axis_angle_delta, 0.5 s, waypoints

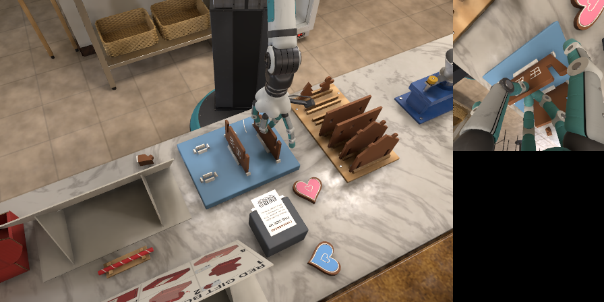R 641 51 119, 2 -6 -100, 44 -89 7, 9, tips 0 -12 146, 90 -29 145, 7 11 146, -7 11 147, -96 -31 142. Base. Camera 1266 -59 927, -55 -1 -83, 0 100 -2

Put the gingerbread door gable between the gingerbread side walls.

position: -0.1 0.0 -0.1; gripper: 2.2; thumb: 0.0 -0.7 0.1; index: 2.1 -0.7 -1.4; middle: 0.3 0.4 0.0; ring: -0.4 0.5 -0.1; little: -1.3 -0.4 -1.0
